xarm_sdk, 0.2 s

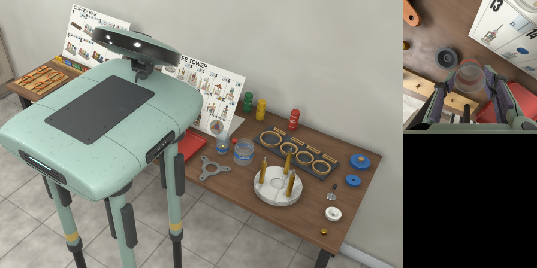R 531 327 71, 0 -1 -100, 50 -86 1, 57. Base. Camera -608 -697 1253, 63 40 -66, 55 -83 2
arm.set_servo_cartesian([531.2, 327.4, 70.7, 179.6, 0.3, 30.2])
arm.set_gripper_position(402)
base.move(0.0, 0.0, 0.0)

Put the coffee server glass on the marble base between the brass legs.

arm.set_servo_cartesian([531.3, 327.4, 71.1, 179.6, 0.2, 30.2])
arm.set_gripper_position(362)
